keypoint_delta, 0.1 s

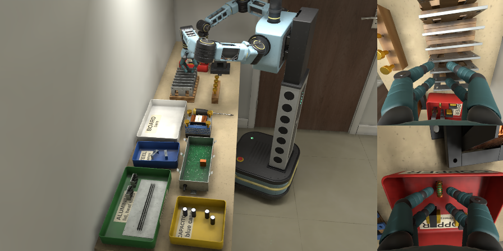R 51 1034 1933, -1 100 -4, -27 -4 -96, 23, tips 19 -20 131, 19 19 131, -19 18 131, -19 -19 131. L -34 944 1654, 4 100 -1, -96 4 26, 21, tips 19 19 131, 19 -18 131, -19 -18 131, -19 19 131. Base. Camera 1069, -3 64 77, 100 5 0

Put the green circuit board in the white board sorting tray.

R500494500t500500500i500500500m500500500r500501500 L499499497496500502505499500t500501500i500498500m500498500r500501500 B500500500
